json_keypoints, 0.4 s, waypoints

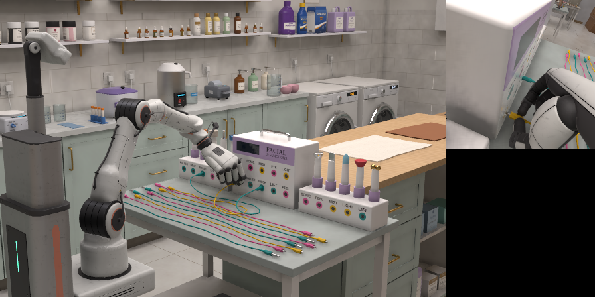R 728 64 49, 35 2 -94, 1 -100 -2, 0, tips 25 52 154, 26 79 157, 9 64 90, -14 61 80, -31 59 73. Base. Camera -1011 -1597 746, 69 69 -22, 70 -71 0
{"arm": {"points": [685.9, 61.6, 160.8, 728.2, 74.4, 48.8, 728.4, 54.4, 48.3], "thumb": [24.9, 51.8, 154.3], "index": [26.4, 78.8, 156.5], "middle": [9.3, 63.8, 89.8], "ring": [-14.2, 60.7, 80.2], "little": [-30.8, 58.7, 72.9]}, "base": [0.0, 0.0, 0.000]}

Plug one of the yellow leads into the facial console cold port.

{"arm": {"points": [693.9, 61.7, 161.0, 736.4, 74.5, 49.1, 736.6, 54.5, 48.7], "thumb": [25.7, 55.7, 152.4], "index": [27.0, 75.6, 154.8], "middle": [9.3, 63.7, 89.9], "ring": [-14.4, 61.0, 80.4], "little": [-30.2, 58.7, 73.1]}, "base": [0.1, 0.0, 0.000]}
